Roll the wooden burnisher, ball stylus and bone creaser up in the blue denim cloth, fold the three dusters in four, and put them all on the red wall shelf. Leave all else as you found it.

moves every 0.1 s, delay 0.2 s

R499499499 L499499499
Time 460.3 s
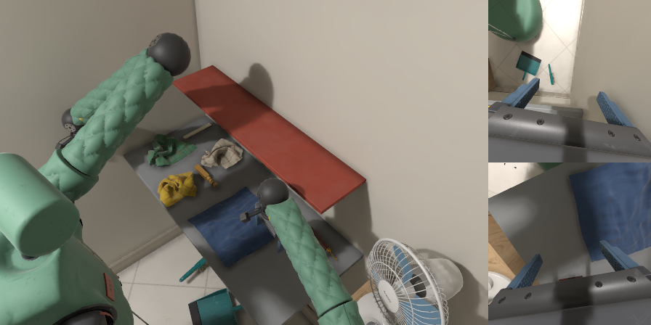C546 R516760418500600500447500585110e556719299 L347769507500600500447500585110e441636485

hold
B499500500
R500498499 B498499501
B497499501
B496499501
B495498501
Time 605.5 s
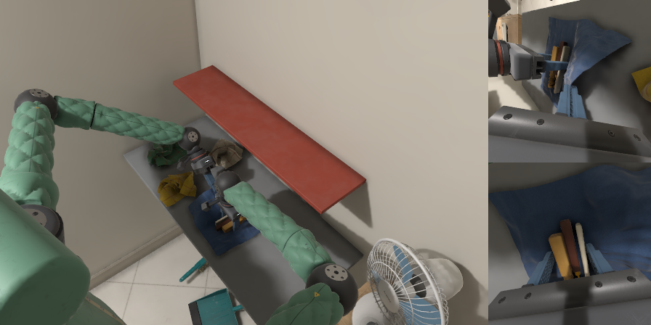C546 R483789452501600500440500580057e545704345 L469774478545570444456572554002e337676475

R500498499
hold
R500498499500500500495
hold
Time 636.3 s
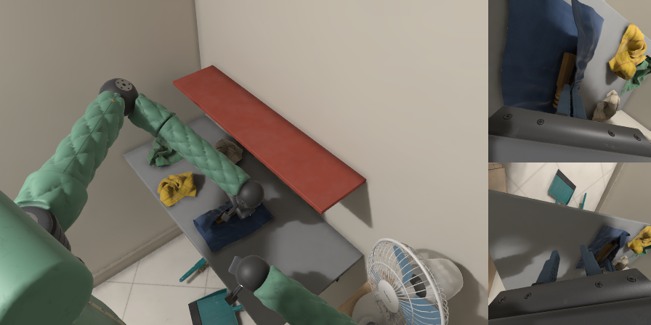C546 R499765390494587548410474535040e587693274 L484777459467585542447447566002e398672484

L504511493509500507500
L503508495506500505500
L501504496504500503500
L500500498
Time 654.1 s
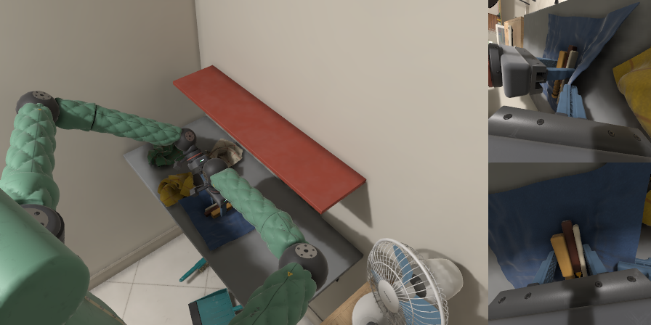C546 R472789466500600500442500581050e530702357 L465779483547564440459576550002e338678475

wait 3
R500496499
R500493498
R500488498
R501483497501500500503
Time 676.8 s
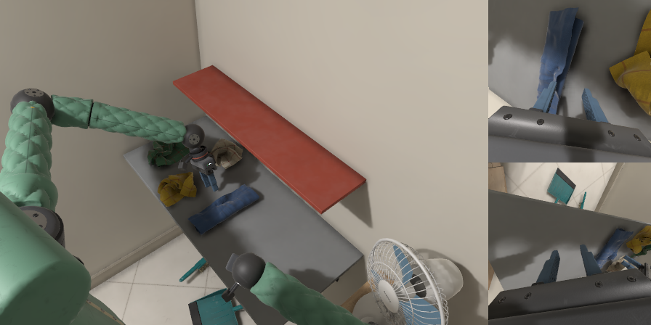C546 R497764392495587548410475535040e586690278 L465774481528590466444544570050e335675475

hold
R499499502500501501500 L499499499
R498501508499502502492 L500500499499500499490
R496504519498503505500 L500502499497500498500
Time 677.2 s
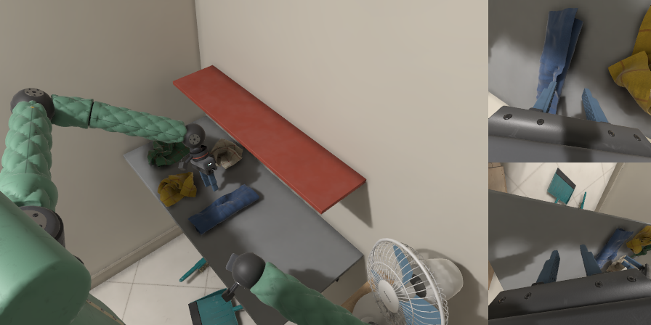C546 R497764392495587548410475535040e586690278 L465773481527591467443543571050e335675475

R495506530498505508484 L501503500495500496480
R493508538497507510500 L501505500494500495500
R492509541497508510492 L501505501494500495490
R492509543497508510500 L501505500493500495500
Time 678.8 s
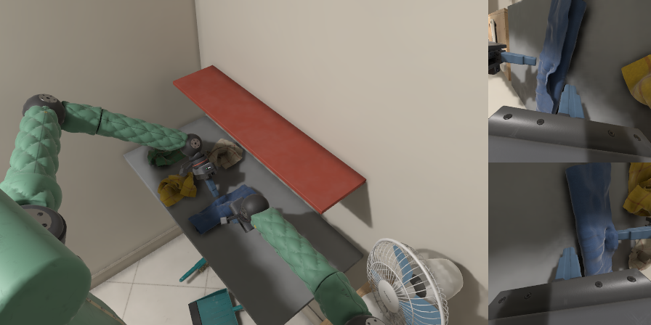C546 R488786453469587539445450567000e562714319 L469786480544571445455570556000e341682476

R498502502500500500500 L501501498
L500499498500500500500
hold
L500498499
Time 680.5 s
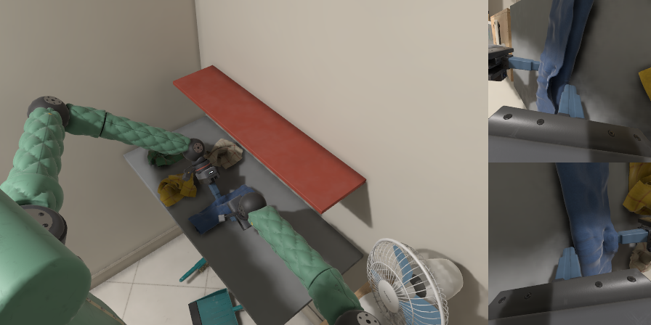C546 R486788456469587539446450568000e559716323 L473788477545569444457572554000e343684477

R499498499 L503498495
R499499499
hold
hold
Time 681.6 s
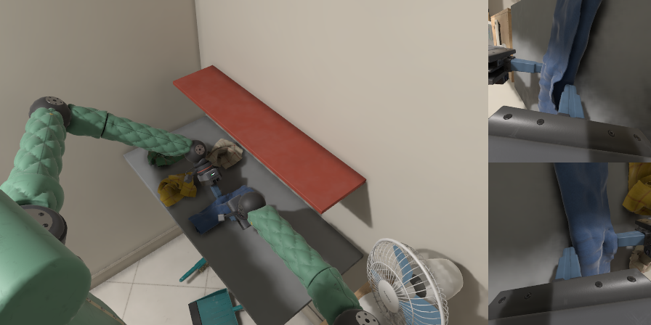C546 R485788457469587539446450568000e558716323 L474788475545569444457572554000e344684477

R497498502 L500499498
R497498502 L501498497
R497498502 L501498497500499500500
R497499502
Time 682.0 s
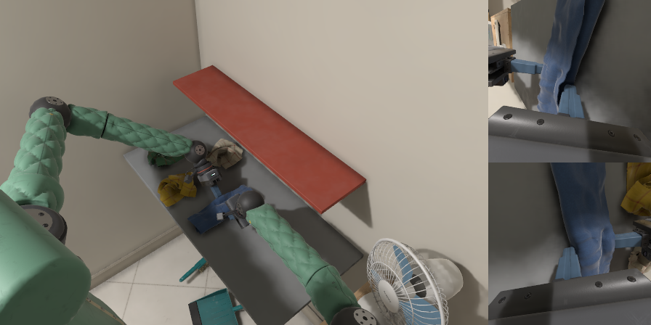C546 R484788458469587539446450568000e558716325 L474788474545569444457572554000e344684477

R497499502 L500498498
R497498502
L500498498500500501500
R498498500
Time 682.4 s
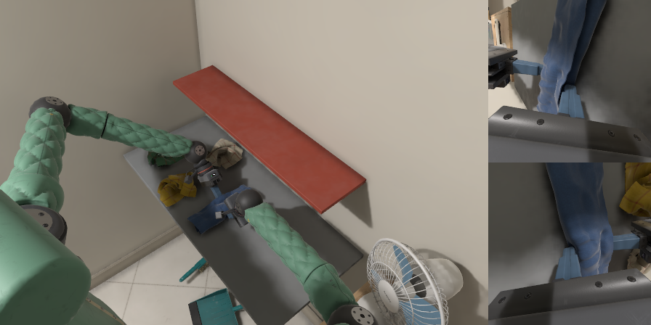C546 R483788459469587539446450568000e556716326 L475788474546569444456572554000e344684477

hold
hold
hold
R499498498501499500500
R501497497 L500497499
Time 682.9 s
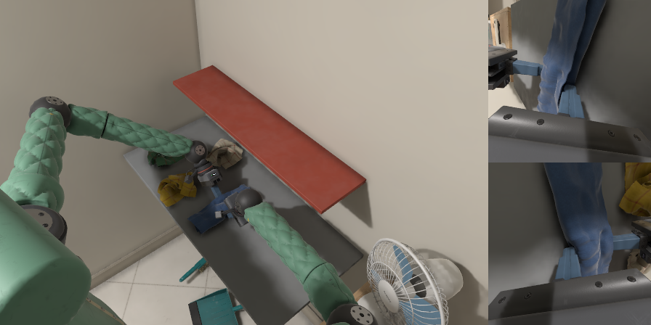C546 R483788459469587539446450568000e556716327 L475788474545570444456572554000e344684477

R504497493 L500495500
R507496489 L499492501500500499500
R510494483501499500500 L498490500
R511491479502498499500 L498488500
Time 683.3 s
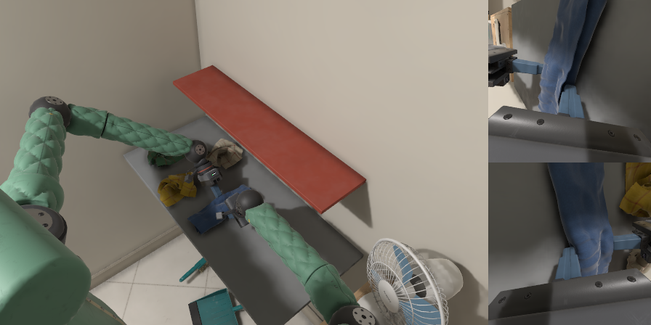C546 R484788458469587539445450567000e557716325 L475787474545569444456572554000e344684477

R513488474502498497500 L500487499
R514487470503497496500 L501487497501501501500
R516485467503496495500 L503487494503501502500
R515485467503496495500 L504488492505500504500
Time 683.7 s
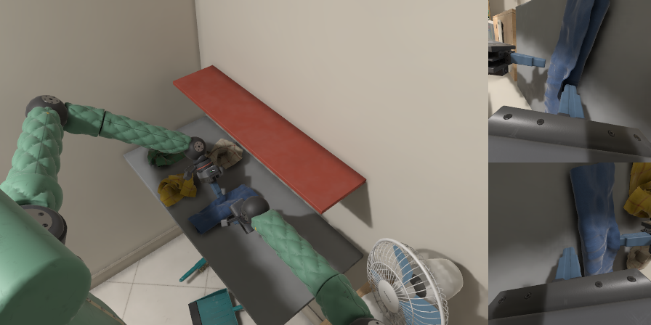C546 R489784449470586541442450564000e563714318 L474783475545569444456572554000e342683476

R515484466503496495500 L505489489507500505500
R514485466503496495500 L507489486508500506500
R512486466503495495500 L508491484509500508500e517494506
R510487466503495494500 L509493483511500509500
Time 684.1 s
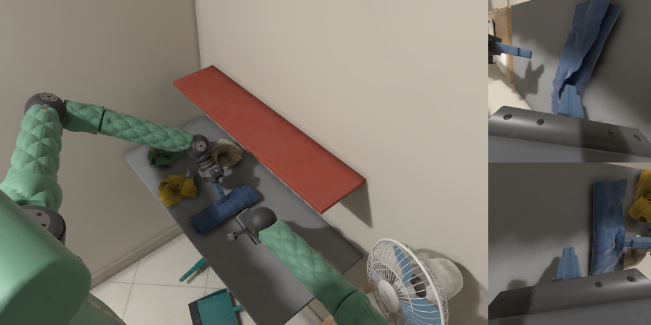C546 R496778435474586543435451558000e572709305 L476779471541576449453565559000e342681477

R509487465502495493500e513484478 L510494482512500509500
R508487464502495492500e512482480 L510496480512500510500
R506487463502495492500 L511496480513500510500
R506487463502494492500 L512497479513500510500
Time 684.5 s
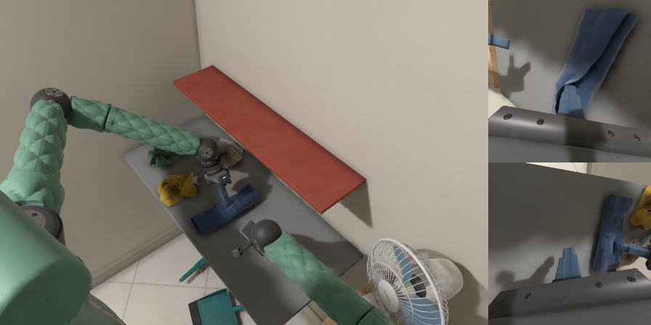C546 R501773421479587545427455551000e579703293 L481776464530587462445548568000e347678478

R506487463501494492500 L512498479513500510500
R506488463501495492500 L512501479513500510500
R506488464502495492500 L511504480512500509500
R505488464502494492500 L512506481511500509500
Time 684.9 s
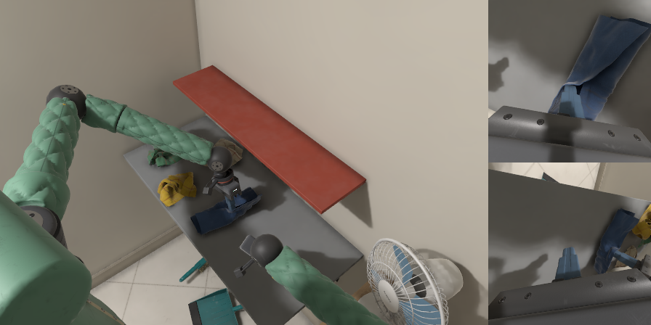C546 R504768406485587546418463544000e584696282 L486776456517596479439526575000e358677481

R505488466501495492500 L511506482510500508500
R505489471501496493500 L509505483509501507500
R503492480501497495500 L505504488507501505500
R501496487 L503502493504500503500
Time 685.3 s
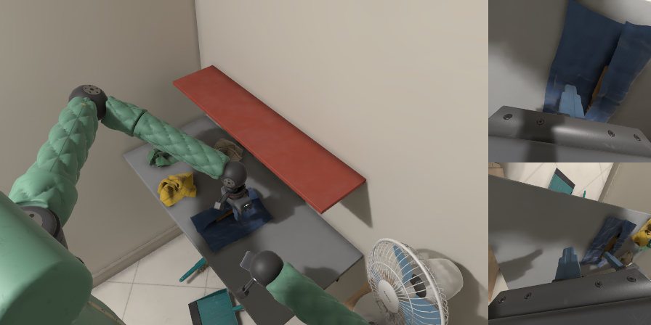C546 R506764392492587548411472537000e588691271 L491779449504600495437507578000e374678484

R500498494500499499500 L501500497
hold
hold
hold
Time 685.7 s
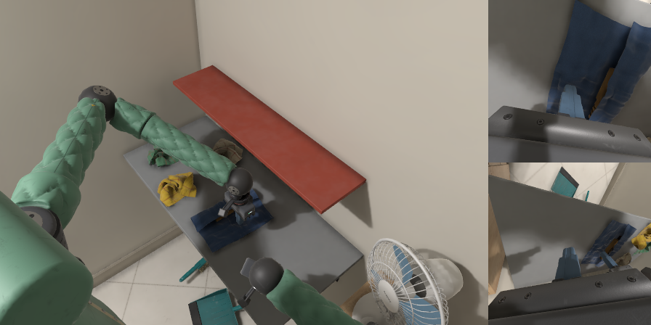C546 R507762388494587548410475534000e589689266 L492780447500600499437501578000e380679484

L499499500501500500500e508499500
L498500502502500501524
L495503506503500502500
L492506510503500503539
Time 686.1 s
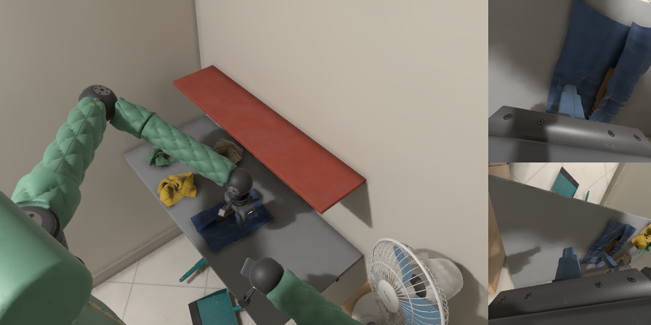C546 R507763388494587548410475534000e589689266 L492781447500600500437500578000e381679484

L491509512504500503500
L491509512504500503512
L493510509504500502500
L494509507503500502500
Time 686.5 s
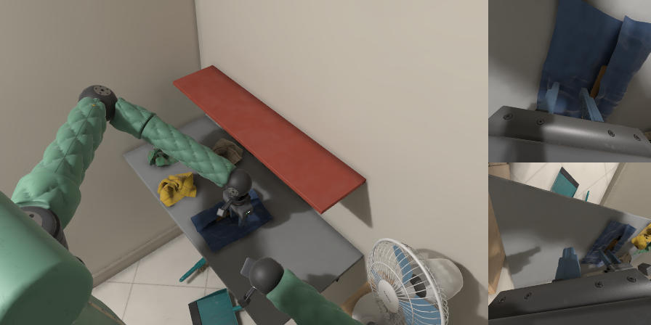C546 R507763388494587548410475534000e589689266 L489784452496600505437494578040e381679484

L496506504
L498503501501500501500
hold
L499499499
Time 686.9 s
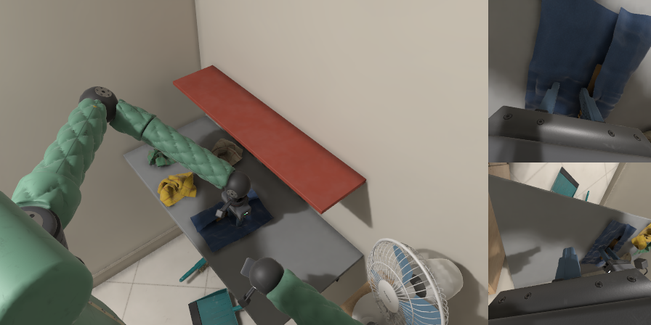C546 R507763388494587548410475534000e589689266 L487788455494599508438490577040e381680484

hold
hold
hold
L500501499
L500503499
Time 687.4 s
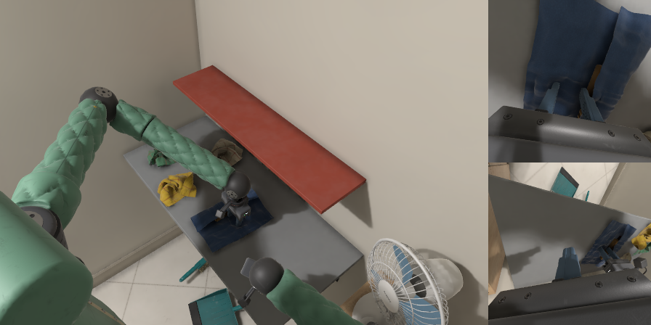C546 R507763388494587548410475534000e589689266 L487788455493599508438489577040e381680484

L500504498
L500504498
hold
L499498499
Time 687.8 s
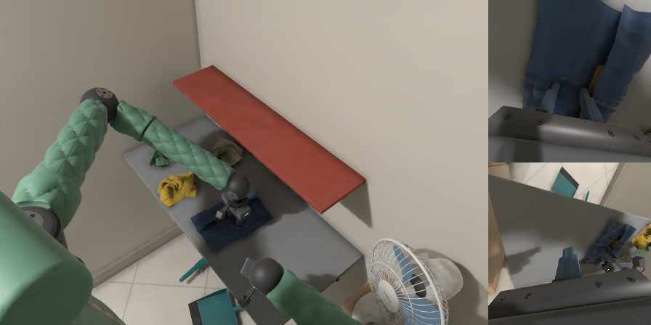C546 R507763388494587548410475534000e589689266 L487790455493599508438489577040e381681484

hold
hold
hold
hold
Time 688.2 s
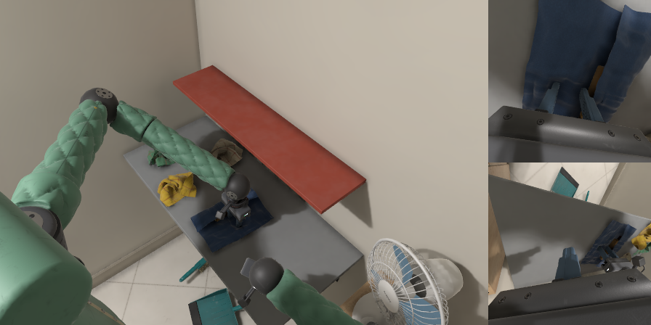C546 R507763388494587548410475534000e589689266 L487790455494599508438490577040e381681484

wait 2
L500499499500500500505
L500499498
L500498498500500500509
L501498498
L501499498501500500505
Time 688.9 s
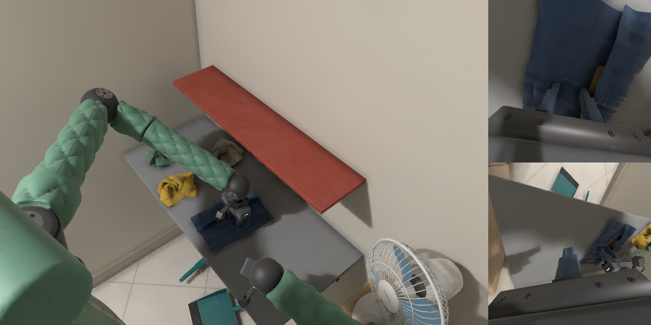C546 R507762388494587548410475534000e589689266 L487790455494599508438490577048e381681484

L501499497
L500499497500500500504
L500499497
L501499498500500500504
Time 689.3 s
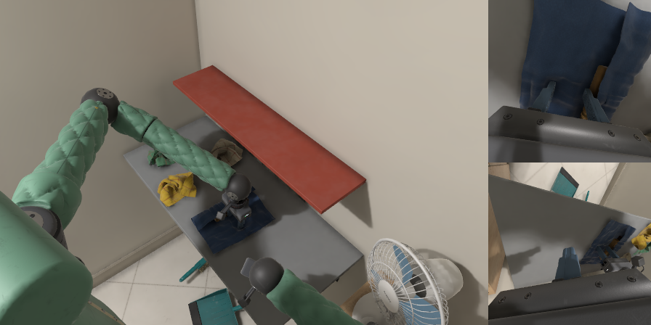C546 R507762388494587548410475534000e589689266 L487789454494599508438489577057e382681484

L501499498
L501499498501500500505
L500499497
hold
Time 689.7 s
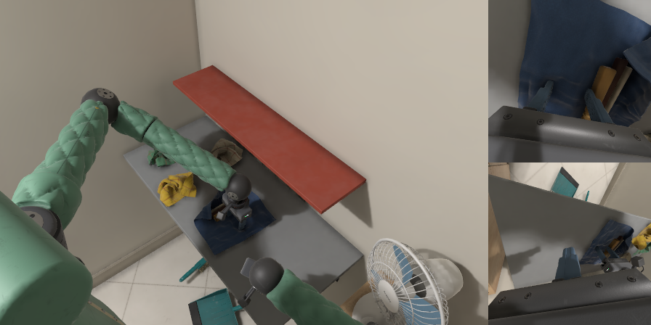C546 R507763388494587548410475534000e589689266 L488789454494599508438490577066e382681484

L500500498
hold
L500500498
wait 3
L500498498
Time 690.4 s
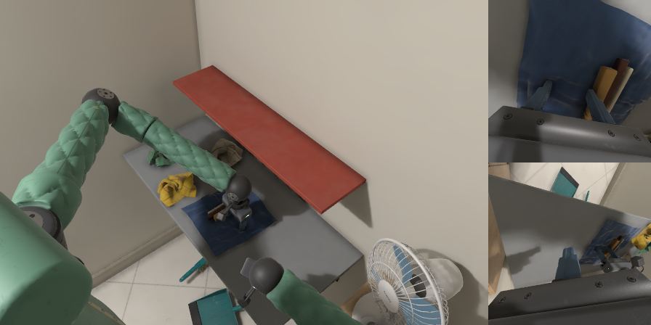C546 R507763388494587548410475534000e589689266 L488789453494599508437490577066e382681484

L501497498500500500495
L502494497
L503491495499500500481
L507490489498500499500
L512491485497500498489
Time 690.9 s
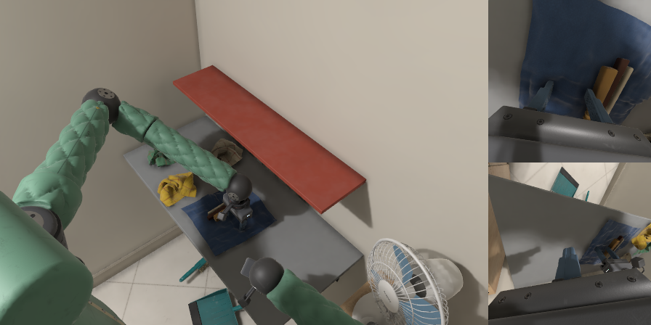C546 R507763388494587548410475534000e589689266 L488788453494599508437490577050e383681484

L515495482496501497500
L515499482496500497495
L512504483497500498500e518505499
L510506486498500498500
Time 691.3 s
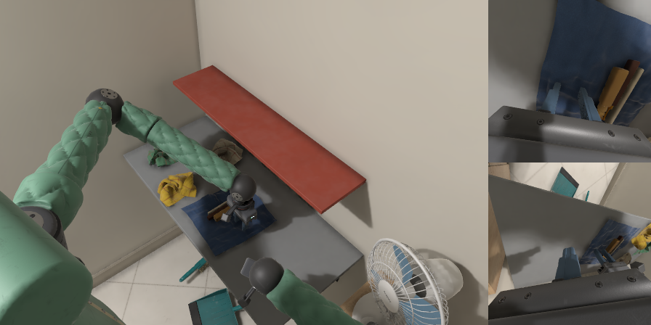C546 R507762388494587548410475534000e589689266 L494786447497600503438496578030e385682484

L507504490
L503502494499500499500
hold
L500499498
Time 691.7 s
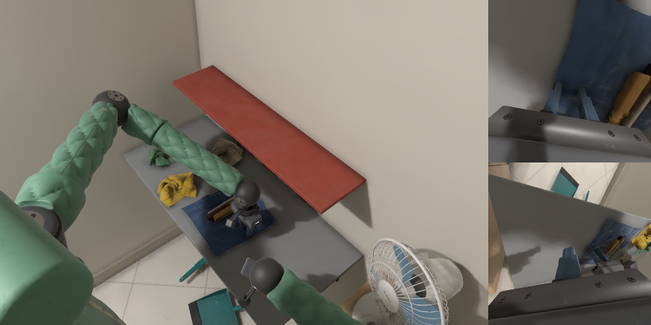C546 R507763388494587548410475534000e589689266 L498788443499600501437499578030e390683484

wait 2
L500500499
L500502499
L499504499
L499504498
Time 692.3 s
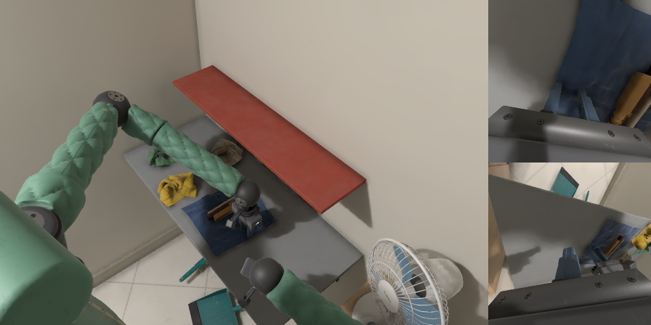C546 R507762388494587548410475534000e589689266 L498789442500600500438500578030e390684484

L500504498
L499498499
L499498499
L500499499
